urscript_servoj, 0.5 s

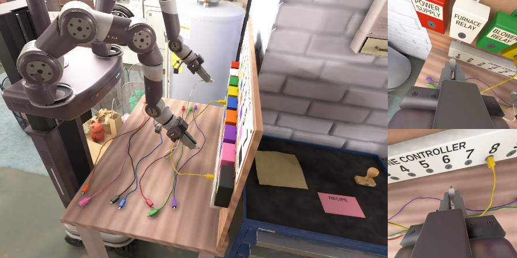R joints -30 48 42 88 32 -44 -1, 496 -29 108, 71 -1 -71, -1 -100 0, 13. L joints 18 17 44 106 -11 -32 4, 499 308 253, 70 12 -71, 17 -99 0, 13. Torso joints 843. Base. Camera 566 -735 769, -8 77 -63, 98 17 8
servoj([-0.5262, 0.8429, 0.7374, 1.5306, 0.5525, -0.7611, -0.0192]) # right
rq_move(219) # right
servoj([0.3161, 0.2891, 0.7672, 1.8539, -0.1997, -0.5611, 0.0674]) # left
rq_move(219) # left
set_torso([0.843])
set_base([0.000, 0.000, 0.0000])

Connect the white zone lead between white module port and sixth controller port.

servoj([-0.4470, 1.0005, 0.6240, 1.3381, 0.5492, -0.6303, -0.1289]) # right
rq_move(254) # right
servoj([0.3534, 0.4503, 0.6235, 1.7038, -0.5906, -0.4584, 0.2873]) # left
rq_move(254) # left
